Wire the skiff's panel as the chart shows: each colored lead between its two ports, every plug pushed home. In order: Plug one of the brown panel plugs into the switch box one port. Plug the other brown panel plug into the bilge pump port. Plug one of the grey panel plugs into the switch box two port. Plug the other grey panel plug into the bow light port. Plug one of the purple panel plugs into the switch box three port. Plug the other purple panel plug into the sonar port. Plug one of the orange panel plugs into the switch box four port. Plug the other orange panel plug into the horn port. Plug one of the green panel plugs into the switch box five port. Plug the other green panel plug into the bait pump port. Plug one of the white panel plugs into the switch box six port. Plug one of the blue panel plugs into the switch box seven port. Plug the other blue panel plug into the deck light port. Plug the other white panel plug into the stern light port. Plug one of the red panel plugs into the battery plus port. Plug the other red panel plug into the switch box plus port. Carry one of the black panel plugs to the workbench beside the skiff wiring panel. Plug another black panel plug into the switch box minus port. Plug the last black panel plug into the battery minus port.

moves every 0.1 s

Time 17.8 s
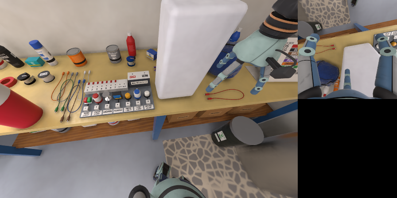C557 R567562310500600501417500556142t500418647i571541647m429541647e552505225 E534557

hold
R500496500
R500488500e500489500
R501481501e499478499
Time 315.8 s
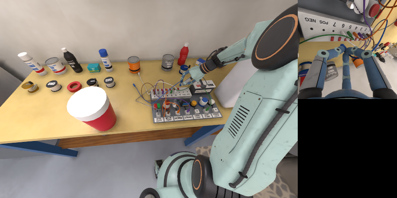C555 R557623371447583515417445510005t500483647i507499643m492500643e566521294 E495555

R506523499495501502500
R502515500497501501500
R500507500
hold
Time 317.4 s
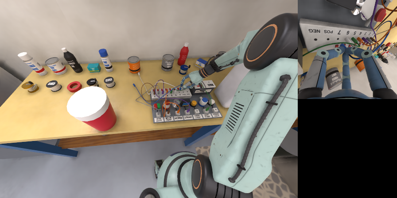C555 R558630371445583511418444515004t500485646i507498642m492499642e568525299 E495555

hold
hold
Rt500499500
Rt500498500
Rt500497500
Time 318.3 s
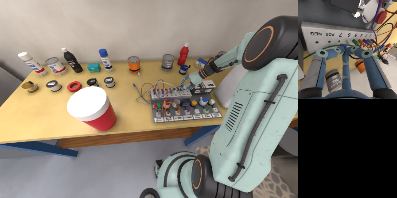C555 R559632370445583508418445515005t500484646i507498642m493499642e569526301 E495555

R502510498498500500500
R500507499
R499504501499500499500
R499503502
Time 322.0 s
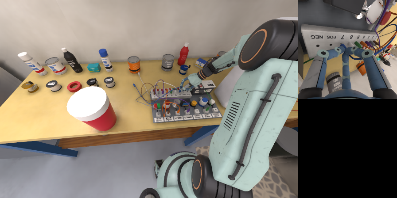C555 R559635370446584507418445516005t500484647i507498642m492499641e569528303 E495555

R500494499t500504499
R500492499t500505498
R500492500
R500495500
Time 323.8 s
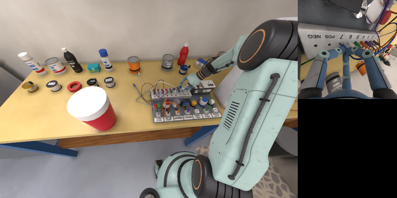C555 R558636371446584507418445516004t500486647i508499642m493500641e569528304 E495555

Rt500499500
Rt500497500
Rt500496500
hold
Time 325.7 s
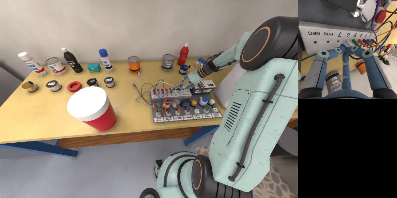C555 R558632371446584507418446516004t500485647i508499642m493499641e568526302 E495555

hold
hold
hold
R501503499500500502500
R502506499
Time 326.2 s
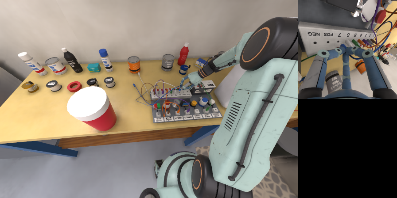C555 R558633370444583507419444516004t500485646i508499642m493500641e569527302 E495555

R503508500499500502500
R502507500
R501505500500500501500
R500503500
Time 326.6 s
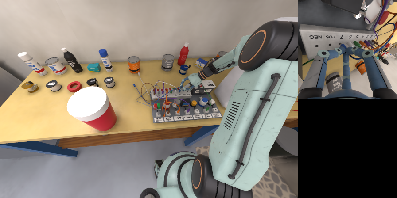C555 R559635370443582506420443517004t500485646i508499642m493500641e570529304 E495555

hold
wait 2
R500501500
R500502500
R500503500
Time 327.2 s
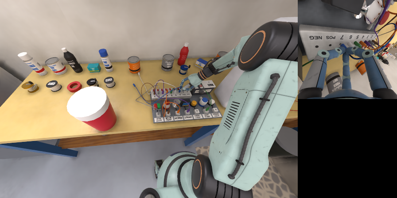C555 R559636370443582506420443517004t500485646i508499642m493500641e570529304 E495555

R500503500
R500503500t500499501
Rt500498502
Rt500497502
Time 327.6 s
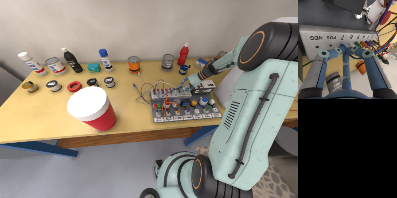C555 R559637371443582506420443517004t500485647i508499642m493500641e571529304 E495555

R500502499t500498501
R499501500t500500499
Rt500501498
hold
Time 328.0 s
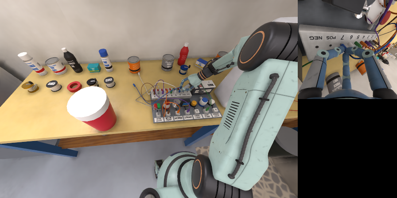C555 R559637371443582506420443517005t500483647i508499642m493499641e570529304 E495555

R501499500
R502499500
R501501500
R500503500
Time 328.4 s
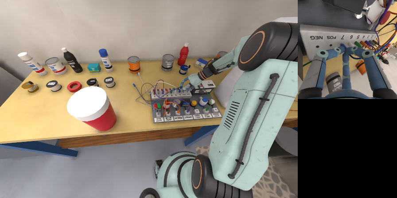C555 R559636371443582506420443517005t500484646i508498642m493499641e571529304 E495555

Rt500502501
Rt500504501
R501502500t500505501
R500500499
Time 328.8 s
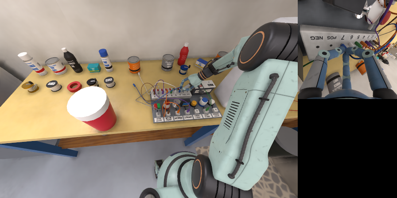C555 R559637371443582506420443517004t500485648i508499642m493500641e571530305 E495555

R499500498t500504498
R498500499t500503496
R497499500
R498500500
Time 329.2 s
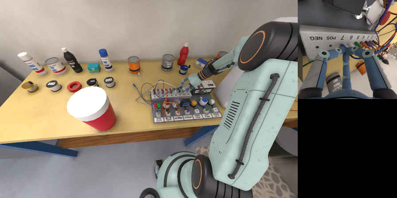C555 R559636370443582506420443517004t500486646i508499642m493500642e570529304 E495555

R499502500t500498501
R500503500
R500503499t500497502
Rt500499502
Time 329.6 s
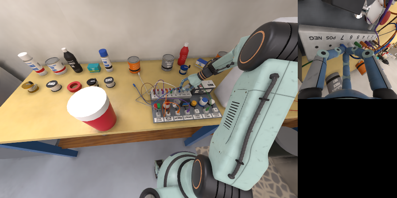C555 R558637370443582507420443517005t500484647i508499642m493500641e570529304 E495555

Rt500500501
R499501501t500503500
hold
R500500500
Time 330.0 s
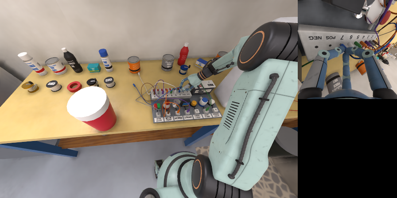C555 R558637371443582506420443517005t500484648i508499642m493500641e570529304 E495555

R500499501t500502497
R500500502t500503496
R500502501t500503495
R500503500t500504495
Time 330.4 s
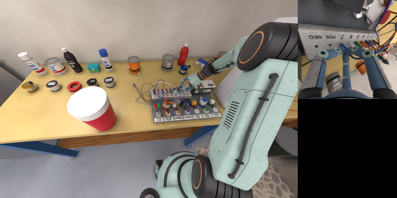C555 R558636371443582506420443517004t500485645i508499642m493500641e570530305 E495555

hold
R501502501t500503500
R501501501
R502500501
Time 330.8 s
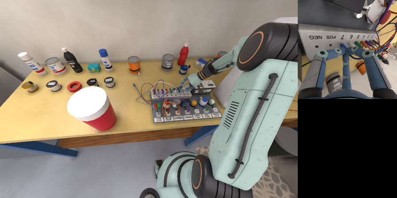C555 R559637371443582506420443517003t500487644i508499642m493500641e571530305 E495555

Rt500497504
R501500501t500495506
R502500500t500494506
hold
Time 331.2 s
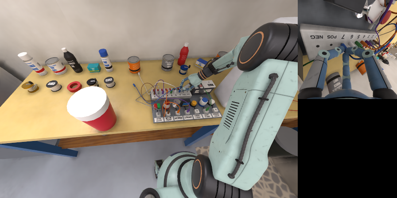C555 R559636371443582506420443517006t500482650i508499642m493499641e571530305 E495555

R501502500t500501500
Rt500503497
R500502500
hold
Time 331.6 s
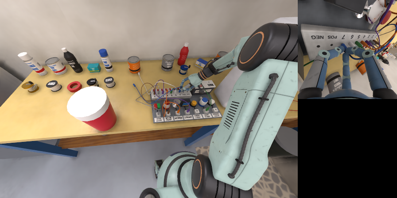C555 R559637371443582506420443517005t500483648i508499642m493500641e571530305 E495555

R500502499
R500501498
hold
R500500499
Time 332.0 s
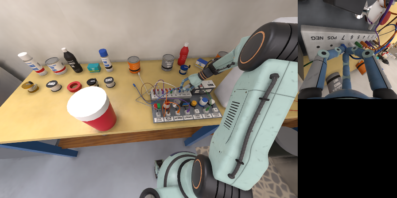C555 R559636371443582506420443517005t500483648i508499642m493500641e571530304 E495555

R500499498
R500501499
hold
R500503500
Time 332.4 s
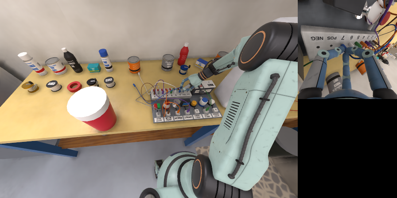C555 R559636370443582506420443517005t500483648i508499642m493500641e571529304 E495555

hold
R500502499
R499500499
R499500499
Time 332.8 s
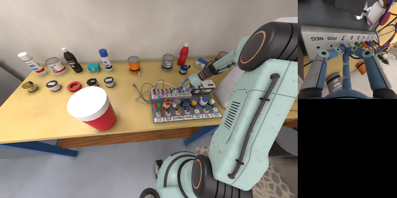C555 R559636370443582506420443517005t500483648i508498642m493499641e571529304 E495555

R499500498
R498499499
R498500499
R499502499
